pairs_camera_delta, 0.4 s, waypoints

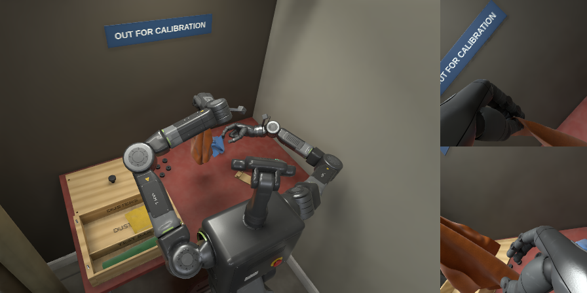R 34 -40 1349, -78 57 -24, -60 -59 54, 31, tips 15 24 124, 24 70 125, 6 70 126, -10 40 66, -21 39 59. L -73 -144 1166, -34 37 86, 19 93 -33, 0, tips 17 -41 125, 25 -51 126, 5 -48 126, -10 -43 56, -22 -42 51. Base. Camera 2026, 9 -71 -69

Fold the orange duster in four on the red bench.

R: position x=-9 y=+13 z=-13 rotation rx=-0.8 ry=-1.8 rz=-0.4 grip=+1 thumb thumb_x=+0 thumb_y=+0 thumb_z=+0 index index_x=+0 index_y=+0 index_z=+0 middle middle_x=+0 middle_y=+0 middle_z=-1 ring ring_x=+0 ring_y=+0 ring_z=+0 little little_x=+1 little_y=+0 little_z=+0 | L: position x=+0 y=+0 z=+0 thumb thumb_x=+0 thumb_y=-17 thumb_z=-7 index index_x=-3 index_y=+8 index_z=-3 middle middle_x=+0 middle_y=+8 middle_z=-4 ring ring_x=-1 ring_y=+0 ring_z=+0 little little_x=+1 little_y=+0 little_z=+0 | base forward=+0 left=+0 turn_left=+0.0
